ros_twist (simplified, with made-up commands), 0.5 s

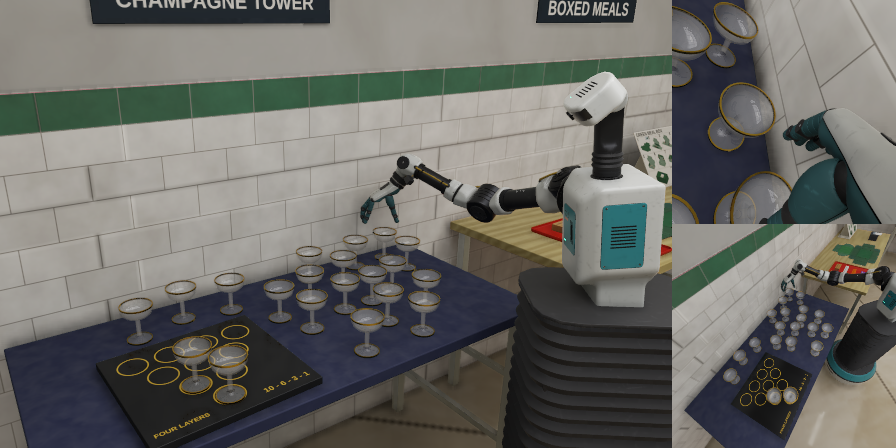R 549 -619 157, 0 1 -100, 100 8 0, 96, tips 15 -11 123, 21 102 125, 4 106 126, -12 105 122, -28 103 102. Base. Camera 545 1336 825, 8 -94 -33, -100 -8 0

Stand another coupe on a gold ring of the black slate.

twist: {linear: {x: -0.009, y: -0.012, z: -0.010}, angular: {x: 0.00, y: 0.00, z: 0.00}}
gripper: {position: 0.096}
thumb: {thumb_x: 0.000, thumb_y: 0.000, thumb_z: 0.000}
index: {index_x: 0.000, index_y: 0.000, index_z: 0.000}
middle: {middle_x: 0.000, middle_y: 0.000, middle_z: 0.000}
ring: {ring_x: 0.000, ring_y: 0.000, ring_z: 0.000}
little: {little_x: 0.000, little_y: 0.000, little_z: 0.000}
cmd_vel: {linear: {x: 0.000, y: 0.000}, angular: {z: 0.000}}
